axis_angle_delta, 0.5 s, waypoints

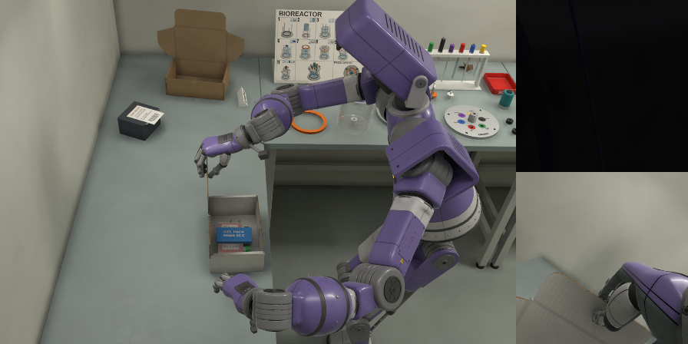R 577 33 1091, 32 1 -95, 95 3 32, 6, tips 16 34 124, 21 58 125, 4 52 125, -13 53 122. L 490 444 1063, 9 -16 -98, -50 85 -18, 96, tips 15 12 123, 21 -104 125, 4 -106 125, -13 -107 122. Base. Camera 525 1183 2137, -6 -74 -67, -100 4 4

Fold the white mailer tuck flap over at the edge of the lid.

right position: -3.1 -0.1 -1.1; rotation: 0.02 -1.00 0.01 16.8; gripper: 0.0; thumb: 0.0 1.2 -0.3; index: 0.0 -0.9 -0.2; middle: 0.1 -0.5 -0.1; ring: 0.1 -0.2 -0.1
left position: 0.0 0.0 0.0; thumb: 0.0 0.0 0.1; index: 0.0 -0.1 0.0; middle: 0.0 0.0 0.0
base: 0.0 0.0 0.0
